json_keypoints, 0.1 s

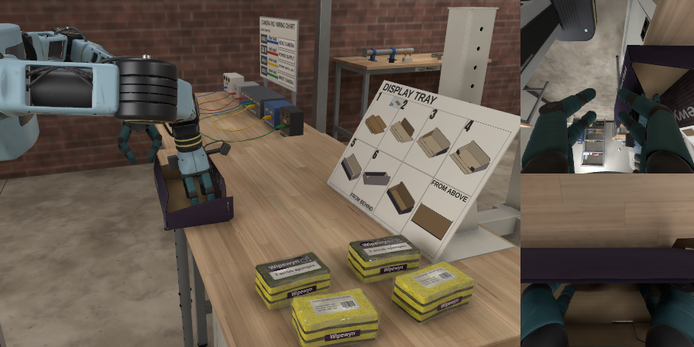R 452 -48 17, 13 0 -99, -2 -100 0, 95, tips 18 -56 131, 19 56 131, -19 56 131, -19 -56 131. L 337 117 87, -3 -59 -81, 100 -3 -1, 28, tips 18 22 131, 19 -23 131, -19 -24 131, -19 23 131. Base. Camera 277 -1018 460, 29 89 -36, 95 -32 -1
{"right": {"points": [436.3, -47.5, 136.4, 453.0, 9.7, 17.4, 451.1, -105.4, 17.4], "thumb": [18.5, -55.8, 131.2], "index": [18.6, 55.6, 130.9], "middle": [-18.6, 55.8, 131.1], "ring": [-18.6, -55.9, 131.0]}, "left": {"points": [340.6, 187.2, 184.4, 361.7, 116.3, 86.9, 313.3, 117.5, 87.5], "thumb": [18.3, 21.6, 130.7], "index": [18.6, -23.0, 131.1], "middle": [-18.6, -23.6, 131.3], "ring": [-18.6, 23.1, 131.5]}, "base": [0.0, 0.0, 0.000]}

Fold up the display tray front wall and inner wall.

{"right": {"points": [436.0, -48.3, 129.0, 453.9, 9.8, 10.5, 451.6, -105.6, 9.8], "thumb": [18.5, -55.9, 130.9], "index": [18.6, 55.9, 130.9], "middle": [-18.6, 46.1, 133.1], "ring": [-18.6, -54.2, 132.1]}, "left": {"points": [359.9, 152.5, 189.1, 383.5, 102.6, 79.5, 332.6, 103.8, 79.8], "thumb": [18.3, 24.6, 130.7], "index": [18.6, -23.8, 131.0], "middle": [-18.6, -23.5, 131.4], "ring": [-18.6, 23.1, 132.0]}, "base": [0.1, 0.1, 0.000]}
